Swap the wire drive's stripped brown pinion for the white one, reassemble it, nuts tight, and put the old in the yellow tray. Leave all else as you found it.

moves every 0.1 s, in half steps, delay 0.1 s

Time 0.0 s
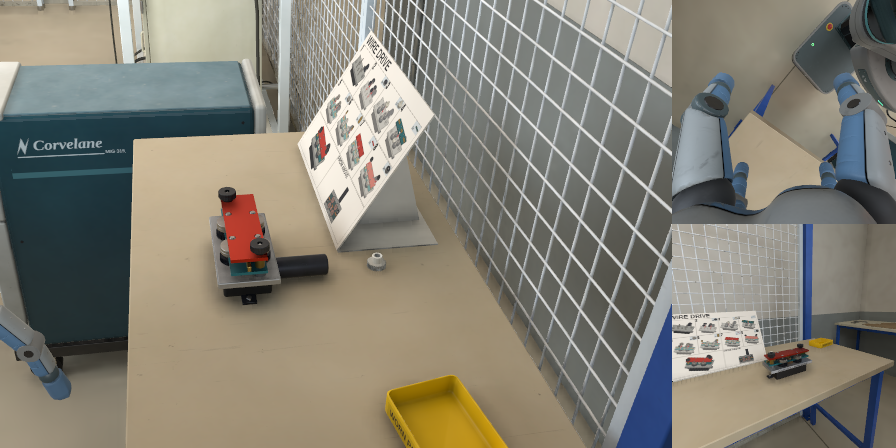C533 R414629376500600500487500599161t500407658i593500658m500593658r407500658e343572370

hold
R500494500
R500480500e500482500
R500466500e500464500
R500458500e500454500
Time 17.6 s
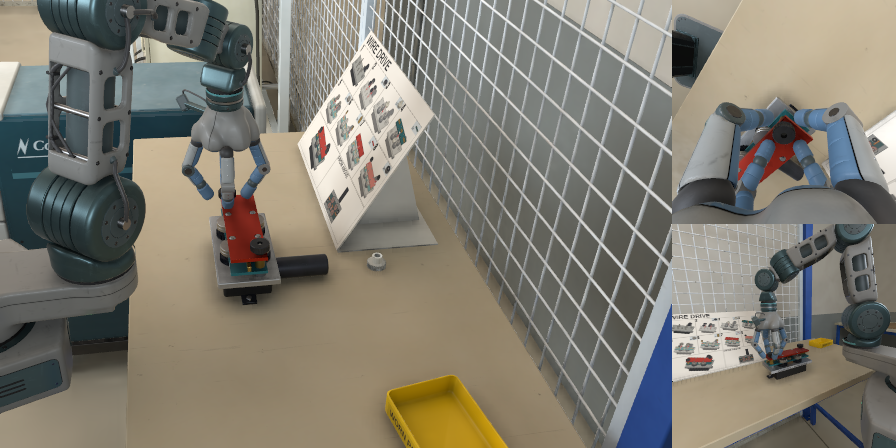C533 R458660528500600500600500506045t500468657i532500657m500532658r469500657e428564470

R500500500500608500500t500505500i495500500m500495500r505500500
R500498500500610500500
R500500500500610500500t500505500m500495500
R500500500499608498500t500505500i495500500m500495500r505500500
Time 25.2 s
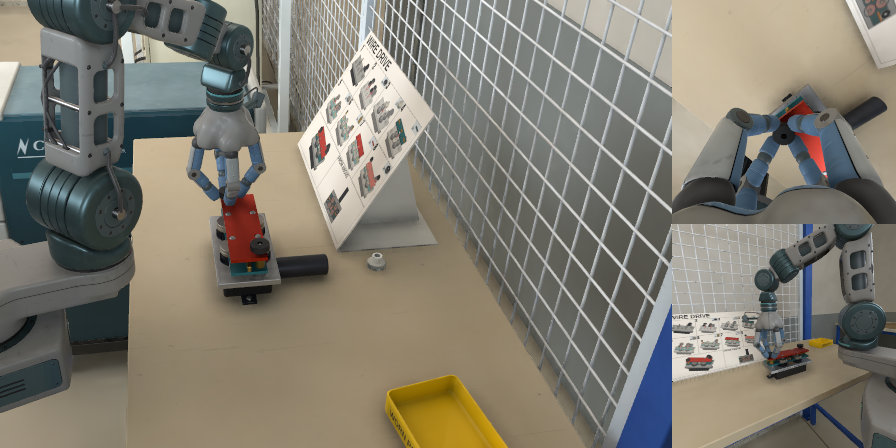C533 R458660528500600500536500407023t500479657i520500657m500521657r479500657e424564472

R500500500500392500500
R500498500500390500500
R500498500500390500500
R500500500501390502500
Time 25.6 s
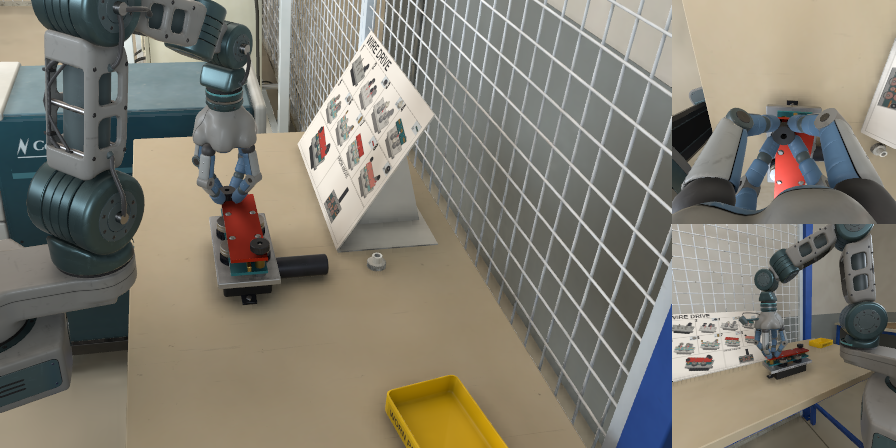C533 R458660528500600500591500460023t500479657i520500657m500521657r479500657e426564471

R500500500501390502500
R502500499500390500500
R502500499500392500500
R502500499500392500500
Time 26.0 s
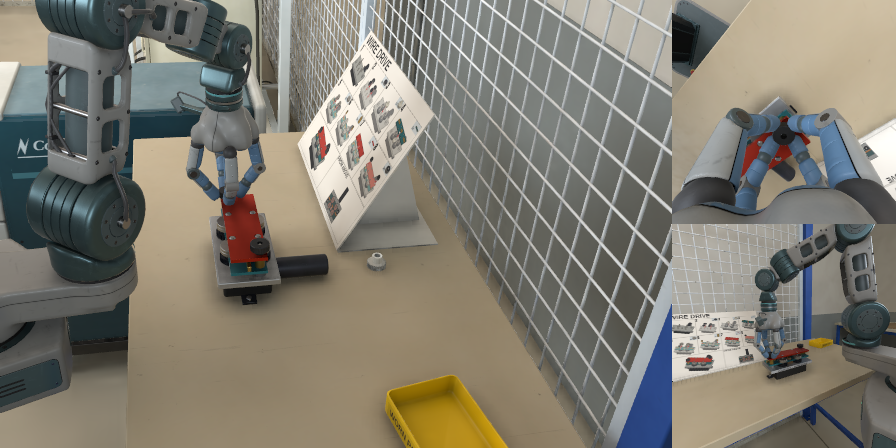C533 R458660528500600500596500528023t500479657i520500657m500521657r479500657e428564470

R502500499500390500500
R502500499500390500500
R502500499498392501500
R501500502498392501500
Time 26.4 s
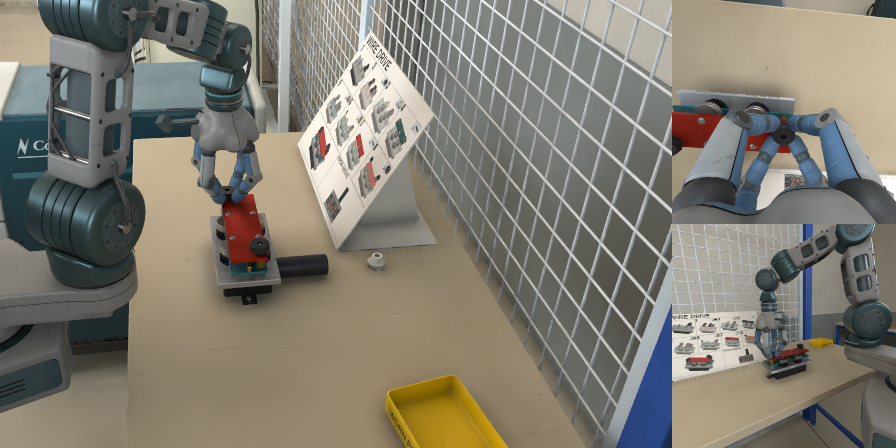C533 R458660528500600500547500588023t500479657i520500657m500521657r479500657e429565469

R501500502500390500500
R501500502502390499500
R501500502500390500500
R501500502500392500500
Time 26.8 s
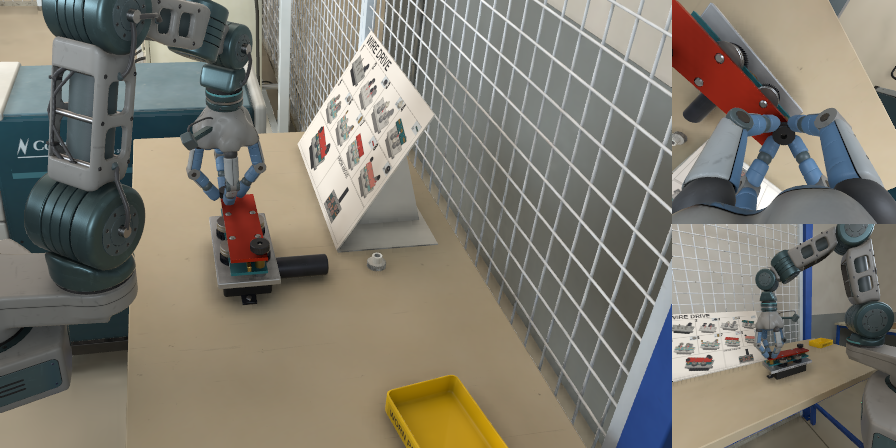C533 R458660527500600500470500595023t500479657i520500657m500521657r479500657e430565468

R501500502500392500500
R501500502500390500500
R501500502500390500500
R501500502502390499500
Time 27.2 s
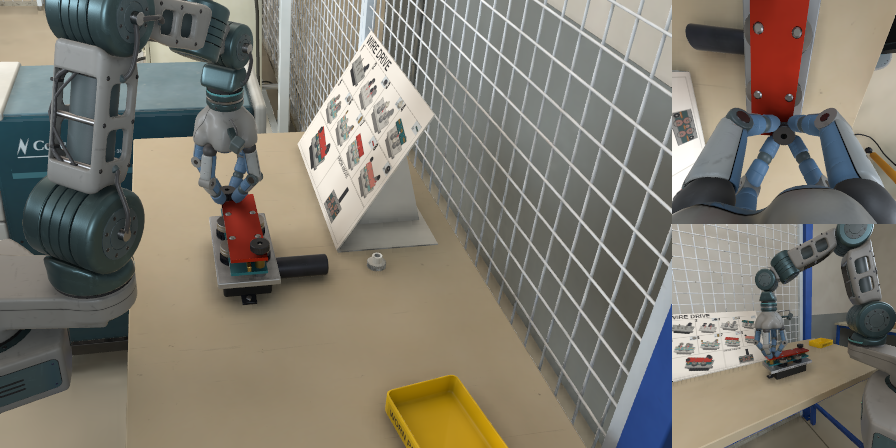C533 R458660527500600500407500536023t500480657i520500657m500521657r479500657e431566468

R501500502502390499500
R501500502500390500500t500511495i484500492m500483492r516500492
R501500502500390500500t500499500i501500500m500499500r501500500
R500500500502414499500t500498500i502500500m500502500r498500500
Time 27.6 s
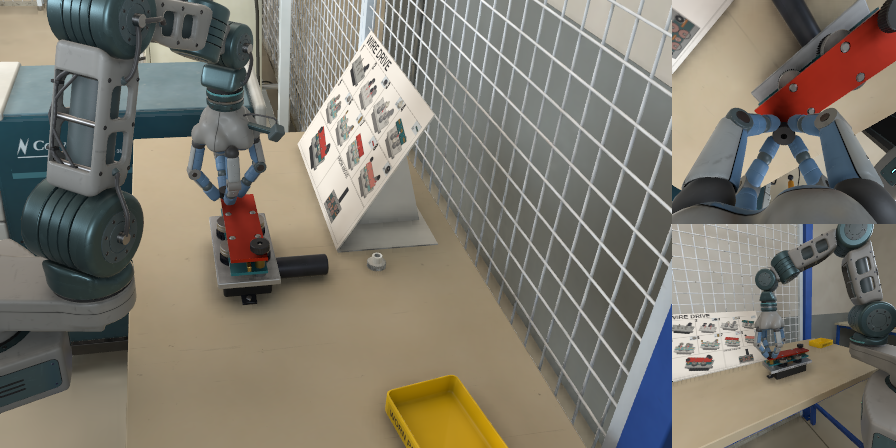C533 R458660528500600500409499458023t500479657i521500657m500522658r478500657e431566467

R500502500502458499500t500496500i504500500m500504500r496500500
R500502500500512500500t500491500i509500500m500509499r491500500
R500500500500566500500t500491500i510500500m500510499r490500500e503502498
R500500500500598500500t500494500i506500500m500506499r494500500
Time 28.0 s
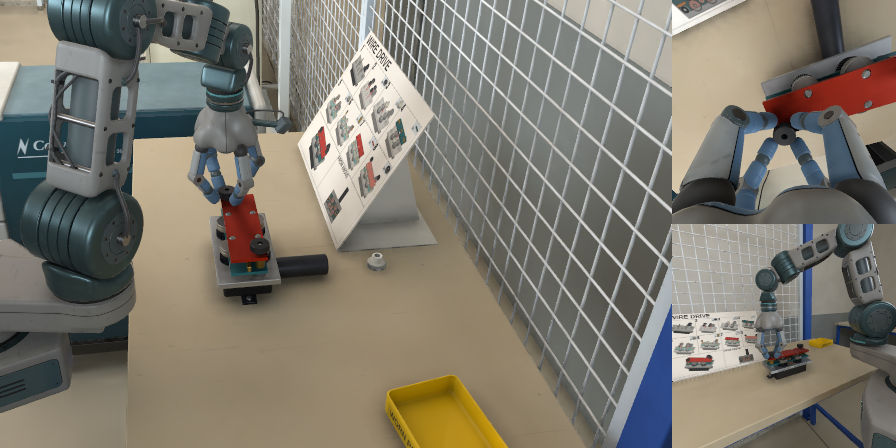C533 R458660528500600500417500444037t500472657i527500657m500528658r472500657e432566467

R499500498500608500500m500502500r498500500
R498500501500610500500
R500500500500610500500
R502500499500610500500
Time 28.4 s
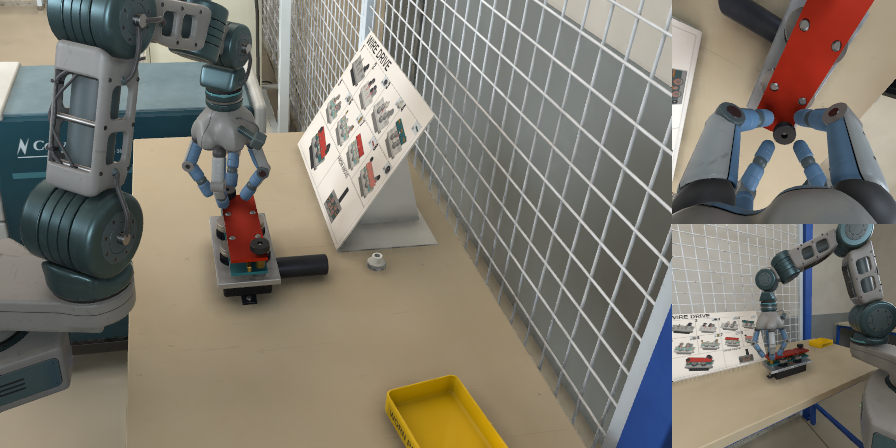C533 R458660528500600500402500519044t500469657i531500657m500532657r468500657e431566467

R500500500500608500500
R498500501500608500500
R500500500500610500500
R500500500500610500500
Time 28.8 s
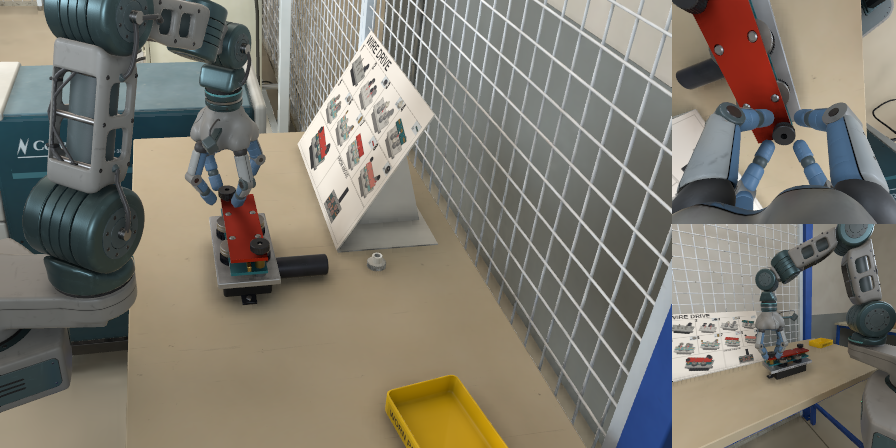C533 R458660528501600500444500583044t500469657i531500657m500532657r468500657e431565467

R500500500501608502500
R500500500501608502500
R502500499500610500500
R500500500498610501500
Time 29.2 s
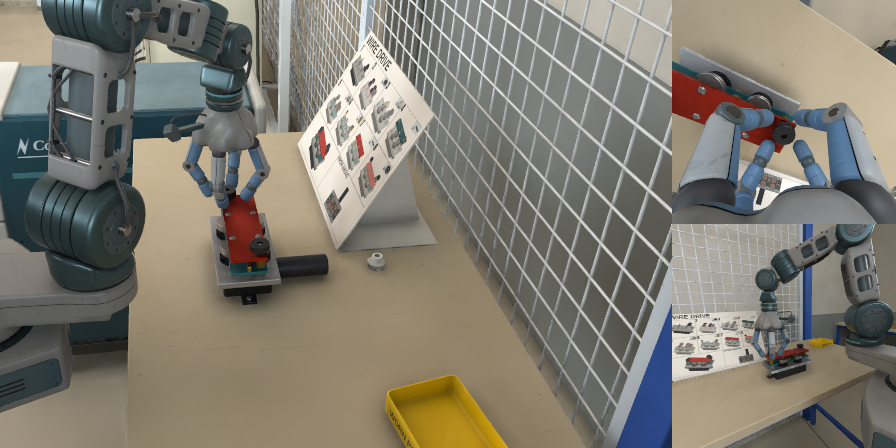C533 R458660528500600500521500598044t500469657i531500657m500532657r468500657e430565468

R498500501500608500500e501502502
R500500500500608500500
R502500499500610500500
R500500500500610500500
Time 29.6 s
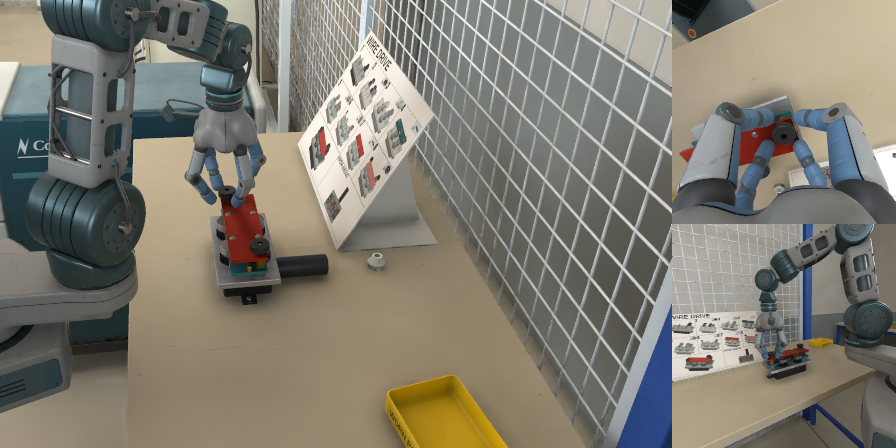C533 R458660527500600500585500553044t500469657i531500657m500532657r468500657e429565469

R500500500500608500500
R501498497500608500500
R500498500500610500500
R498500501500610500500t500504500i495500500m500495500r504500500
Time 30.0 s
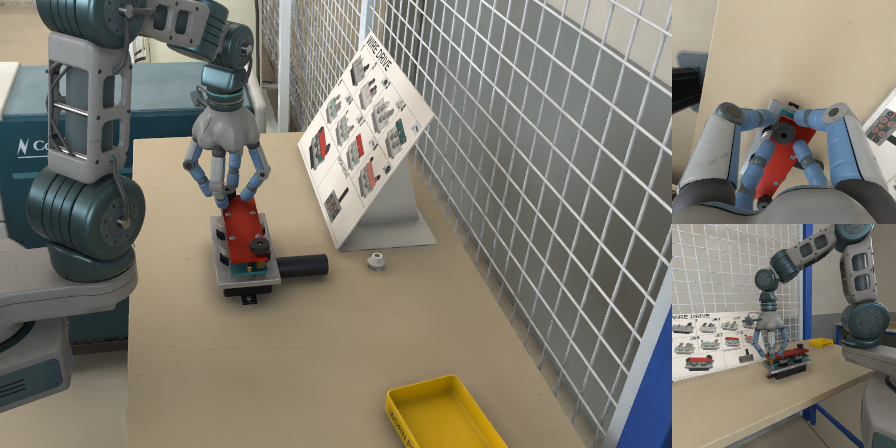C533 R458660527500600500599500487044t500469657i531500657m500532657r468500657e428564470

R500500500500608500500
R500500500500608500500t500504500i495500500m500495500r504500500
R500500500499608498500t500504500i495500500m500495500r505500500
R500500500499586498500t500504500i495500500m500495500
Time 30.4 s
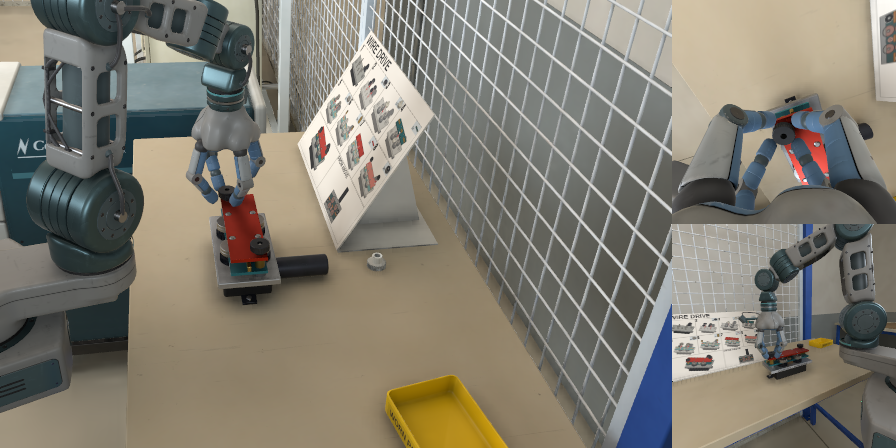C533 R458660528499600500551500414035t500473657i527500657m500527657r472500657e426564472

R500500500500544500500t500504500i495500500m500495500r504500500
Rt500504500i495500500m500495500r505500500
Rt500504500i499500500m500500499
Rt500501500i498500499m500498499r501500500
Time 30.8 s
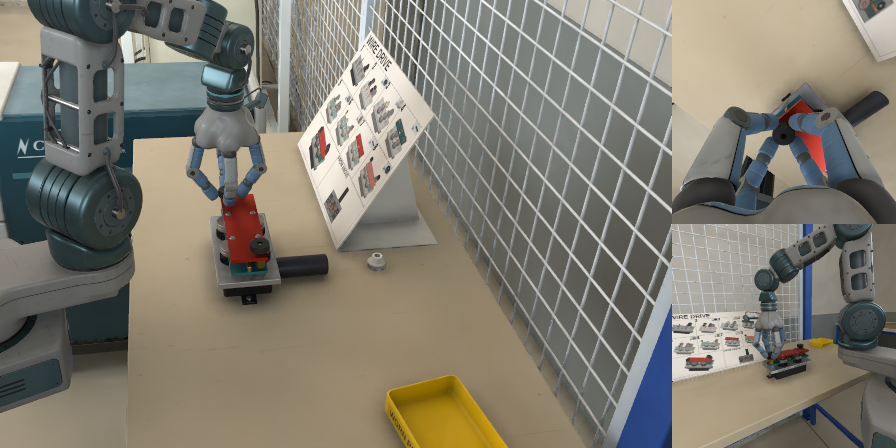C533 R458660528499600500524500403027t500477657i522500658m500523658r476500658e424563473

R500500500500492500500t500507496i486500493m500485493r512500494
R500500500500456500500t500515492i474500486m500473486r524500487
R500500500500414500500t500520488i467500480m500467480r531500480e514502489
R500500500502394499500t500519489r530500481
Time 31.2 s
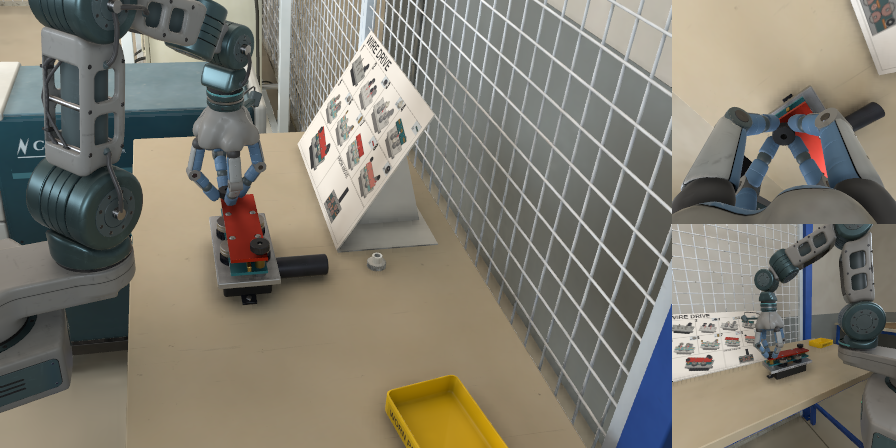C533 R458660528500600500544500410024t500479656i521500657m500521657r478500657e424563472

R500498500502390499500i469500481
R500498500500392500500t500518490m500469481
R500498500498392501500
R500498500501390502500
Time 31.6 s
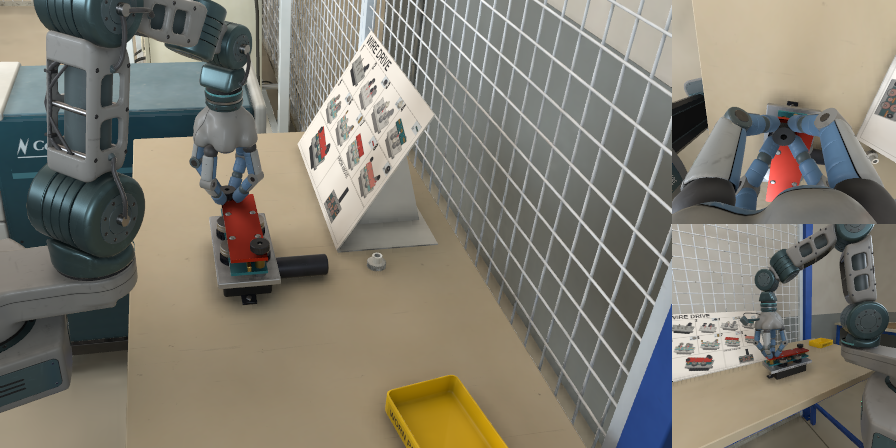C533 R458660528500600500595500469023t500479656i520500657m500521657r478500657e427564470

R500498500501390502500
R500498500500390500500
R500498500500390500500
R502498499500392500500
